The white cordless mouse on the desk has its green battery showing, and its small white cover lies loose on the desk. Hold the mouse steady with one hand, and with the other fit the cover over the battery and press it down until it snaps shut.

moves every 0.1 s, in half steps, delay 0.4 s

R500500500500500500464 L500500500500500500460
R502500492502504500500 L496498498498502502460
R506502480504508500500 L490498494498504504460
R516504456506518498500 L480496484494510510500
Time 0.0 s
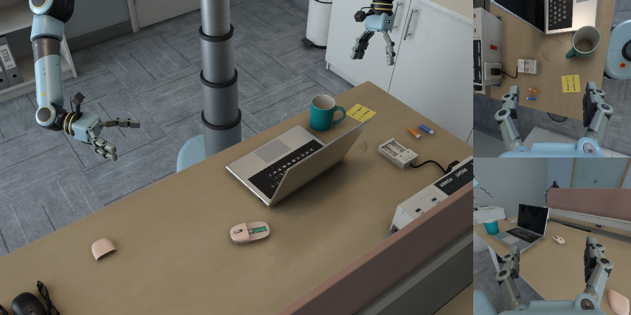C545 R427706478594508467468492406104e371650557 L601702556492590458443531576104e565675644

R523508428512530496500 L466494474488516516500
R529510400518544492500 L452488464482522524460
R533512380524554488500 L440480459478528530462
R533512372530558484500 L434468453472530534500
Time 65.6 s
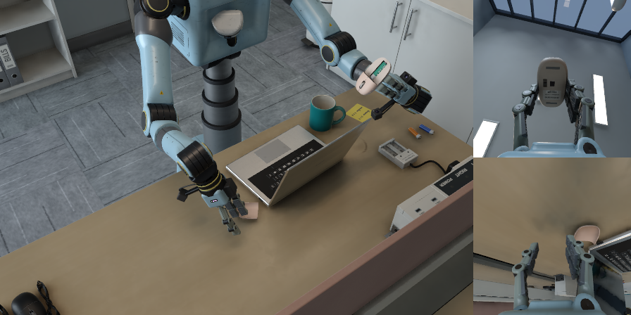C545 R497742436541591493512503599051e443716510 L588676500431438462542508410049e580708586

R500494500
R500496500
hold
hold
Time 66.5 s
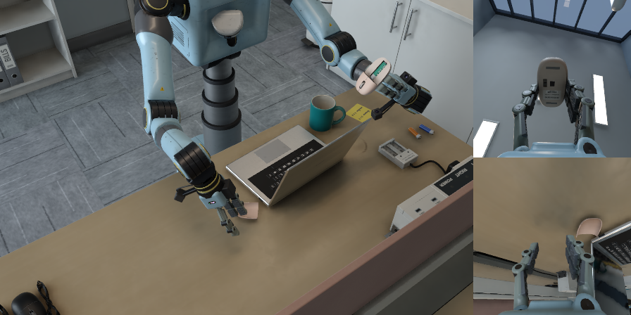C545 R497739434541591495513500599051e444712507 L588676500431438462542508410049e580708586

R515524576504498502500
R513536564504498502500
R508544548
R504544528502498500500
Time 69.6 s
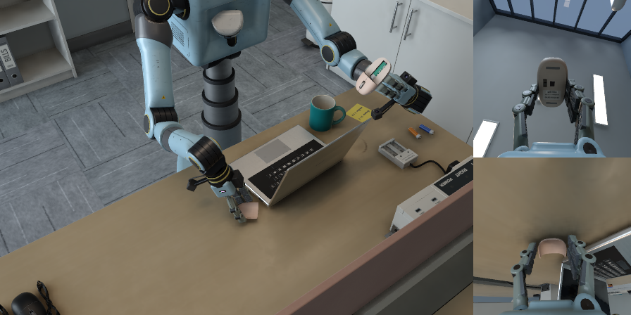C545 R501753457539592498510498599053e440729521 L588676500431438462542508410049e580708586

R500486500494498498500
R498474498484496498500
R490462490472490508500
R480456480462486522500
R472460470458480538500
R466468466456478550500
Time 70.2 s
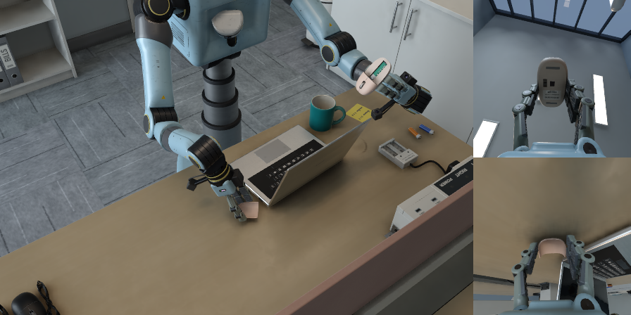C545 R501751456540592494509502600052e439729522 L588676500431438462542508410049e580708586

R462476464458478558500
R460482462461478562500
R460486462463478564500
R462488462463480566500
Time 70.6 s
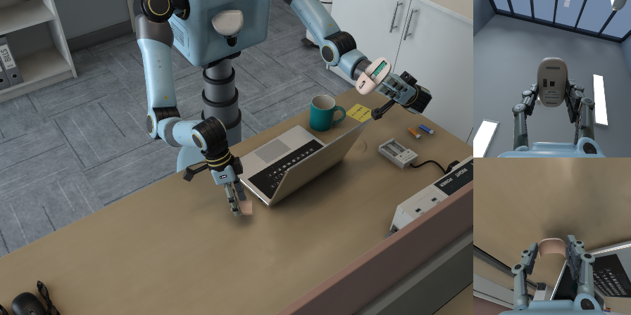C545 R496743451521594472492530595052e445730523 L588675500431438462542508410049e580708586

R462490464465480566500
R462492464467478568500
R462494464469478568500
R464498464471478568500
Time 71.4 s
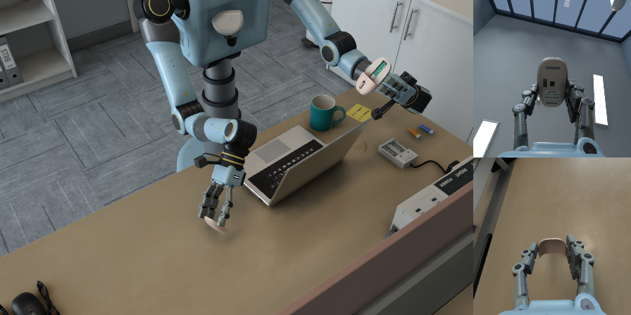C545 R479739435461556427428531562052e460736536 L588676500431438462542508410049e580708586

R484524484494486536500
R488530488496490526500
R494528494500494514500
R498522500500496506500
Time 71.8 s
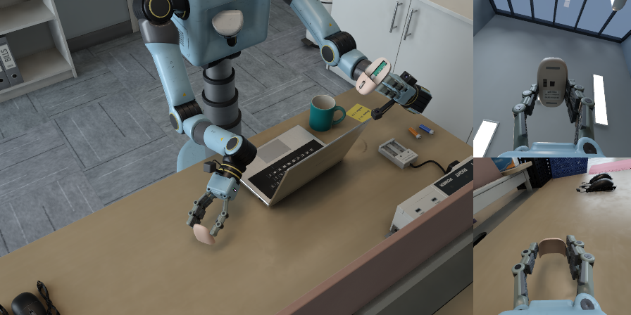C545 R475741430457535417414510549052e456740541 L588676500431438462542508410049e580708586

hold
hold
hold
R502500504
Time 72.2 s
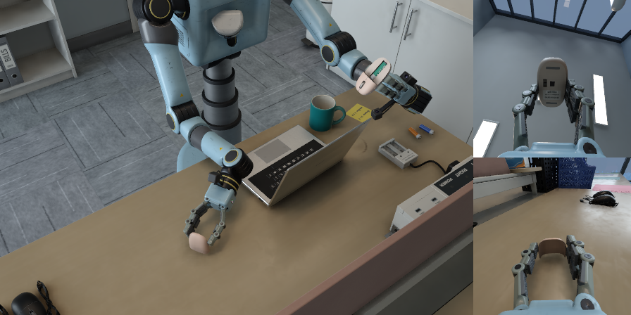C545 R473747428457528414410499544052e454741543 L588676500431438462542508410049e580708586

R504502508
R506504516
R508504522
R510506524504500500500
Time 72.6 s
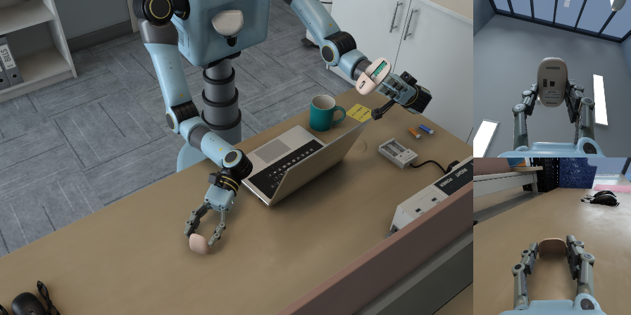C545 R474747429457528414410500544052e454741543 L588676500431438462542508410049e580708586

R510508524508500498500
R510508522516500492500
R508508518524502488500
R504502510520500490500
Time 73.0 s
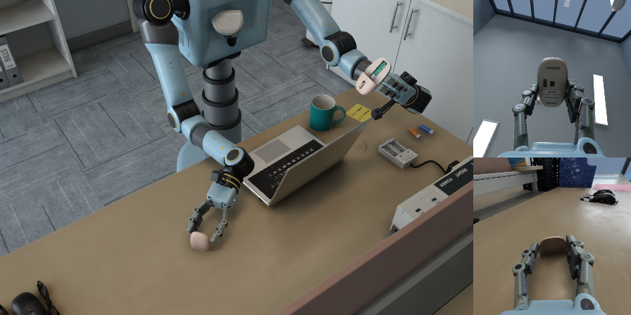C545 R475748432457529414410499544050e455742546 L588676500431438462542508410049e580708586

hold
hold
R500488504510498496518
R502476506520496492500
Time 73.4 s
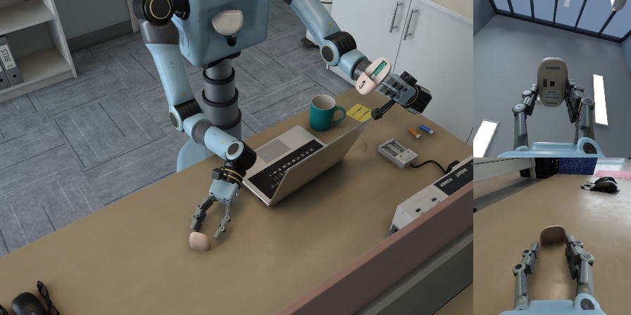C545 R477750436460543419410499544050e456742546 L588676500431438462542508410049e580708586

R502466504526496490500
R500468500528494488500
R498464494532494488500
R496462490536492486500
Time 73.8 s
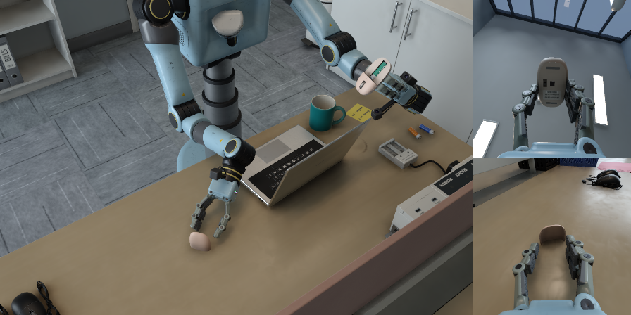C545 R477748437462550422410499543058e455741544 L588676500431438462542508410049e580708586

R496462484540492484500
R494466476542492484500
R500474462544492484500
R506480450544492482500
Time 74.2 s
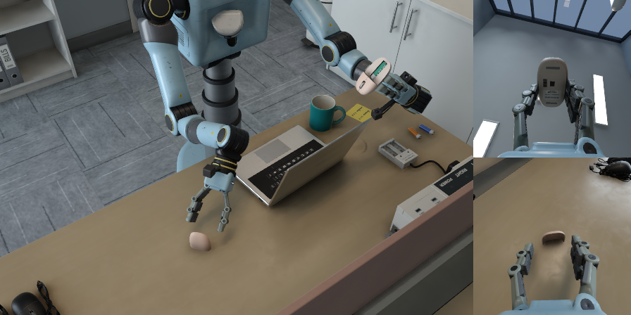C545 R477741436470568433408498539068e453736533 L588676500431438462542508410049e580708586

R509490440542494482500
R509498436536494484500
R510508446528494488500
R508518460518496490500
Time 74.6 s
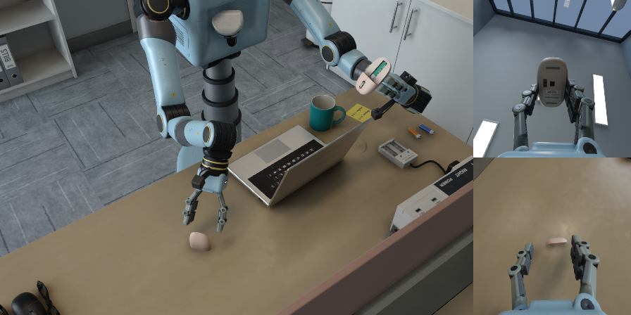C545 R477736428483588456406498533068e451721515 L588676500431438462543508410049e580708586

R506530478510498494500
R504534492
R506528512
R508516526
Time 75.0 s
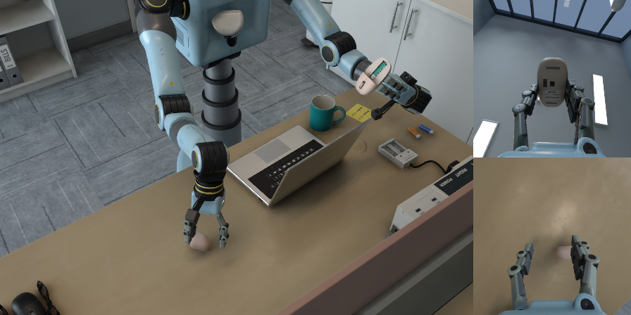C545 R479738417493597477404500529068e455702503 L588676500431438462542508410049e580708586

R508506532
R508502530
R508502528
R508500528
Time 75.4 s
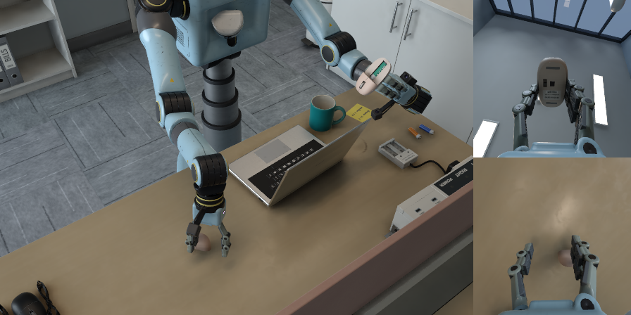C545 R480743419493597477404500529068e455704504 L588676500431438462542508410049e580708586

R502500532
R498498534
R490500532
R486500528
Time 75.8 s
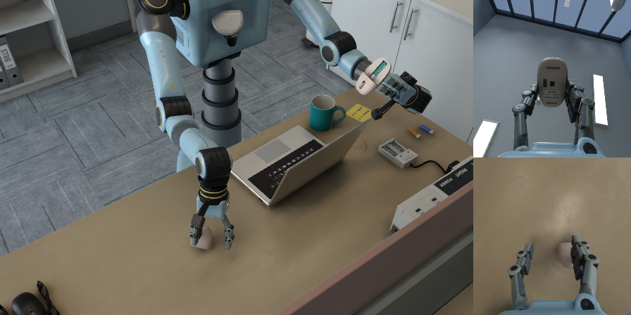C545 R482744425493597477404500529068e454710507 L588676500431438462542508410049e580708586

R480504522
R476506520
R472508518
R470508516
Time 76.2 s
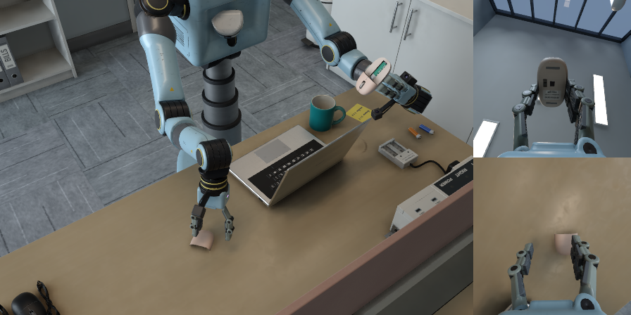C545 R480744432493597477404500529068e451716511 L588676500431438462542508410049e580708586

R480506510
R492502504
hold
hold
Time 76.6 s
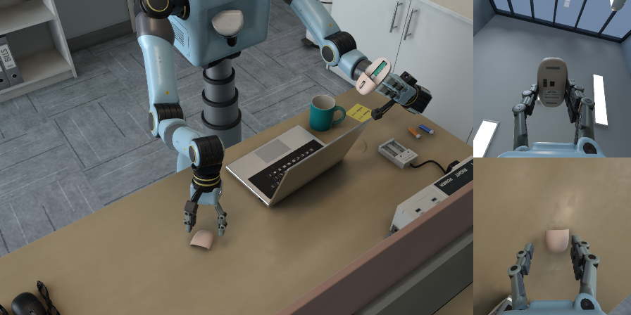C545 R475745435493597477404500529068e445720513 L588676500431438462542508410049e580708586

R498502500508500498500
R498508498516500496500
R496522494528500492500
R496536492534502490500
R498538496526502492500
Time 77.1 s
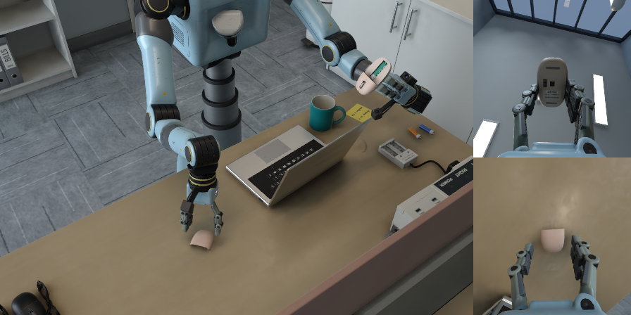C545 R475746435493597478404500529068e444720513 L588676500431438462542508410049e580708586

R500532500512502496500
R500522502504500498500
R498514500
hold
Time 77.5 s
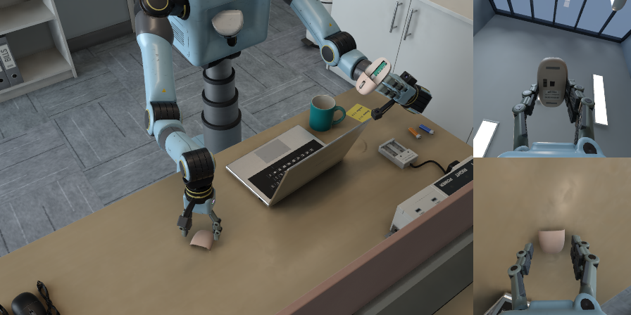C545 R474752434499600499405499530068e446712507 L588676500431438462542508410049e580708586

hold
R500500500498500500484
hold
hold
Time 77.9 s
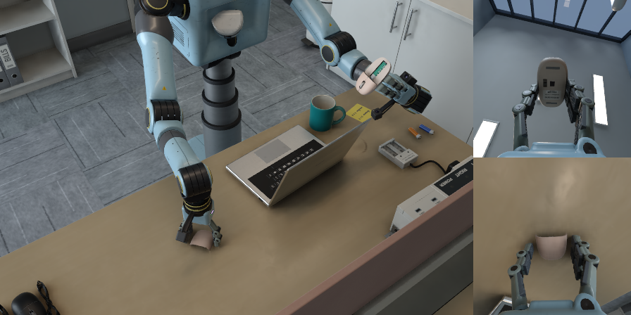C545 R474756434500600501404500530068e446712507 L588676500431438462542508410049e580708586

R502502500
hold
hold
R500490502
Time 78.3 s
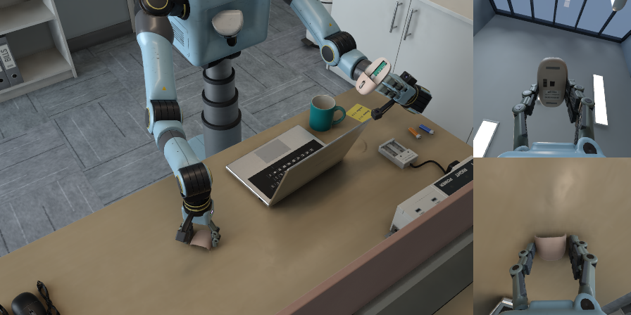C545 R474755434499600500404499530054e446712507 L587675500431438462542508410049e580708586

R504474500
R514446494496504494500
R530422488492508488500
R548404486488514482500
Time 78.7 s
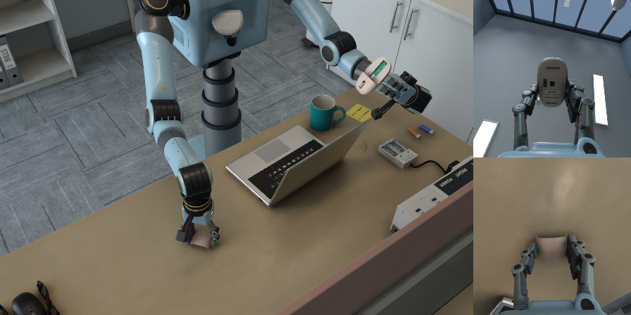C545 R474755434500600501404499530054e446712507 L588676500431438462542508410049e580708586

R564394485488518478500
R574392491490520474500
R580392497492522472500
R584396507496522470500
